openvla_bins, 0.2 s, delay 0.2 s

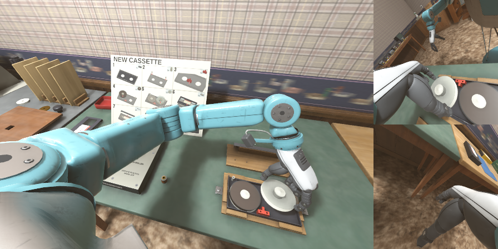R 373 541 177, -15 83 54, 68 -31 66, 96, tips 15 -12 123, 21 106 124, 4 106 125. L 248 177 398, -3 75 66, -57 -55 61, 56, tips 15 3 124, 15 -92 125, 6 -45 63. Base. Head 44 41. Camera 1207, 0 -75 -66

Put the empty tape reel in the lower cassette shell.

128 128 128 128 128 128 255 128 128 128 128 128 128 128 128 128 129 130 129 128 129 129 109 128 128 128 128 128 128 128 128 128 128 128 128 128 128
